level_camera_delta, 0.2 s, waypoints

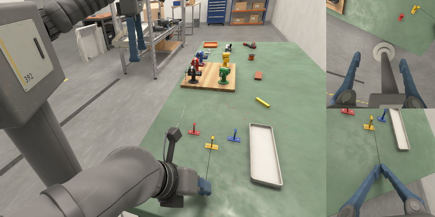R 74 417 257, 58 74 34, 81 -47 -34, 0. L -96 169 615, 0 100 0, -7 0 -100, 124. Camera 449, -4 55 83, 100 7 0

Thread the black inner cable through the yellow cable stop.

R500500499500500500500 L500500500500500500500
